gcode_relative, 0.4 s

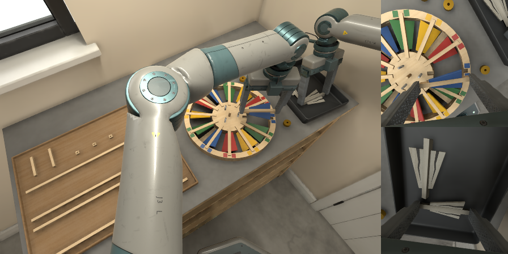R 621 -441 886, -33 -4 -94, 14 -99 0, 106. L 590 -191 950, -1 1 -100, -30 -95 0, 106. Base. Camera 248 128 1549, 49 -12 -86, -28 -96 -3

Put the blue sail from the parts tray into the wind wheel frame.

T1 G91 G1 X0.0 Y0.0 Z0.0 A0.0 B0.0 C0.0 S100.1
T2 G91 G1 X2.2 Y-4.6 Z0.1 A-0.1 B0.0 C-1.2 S96.0
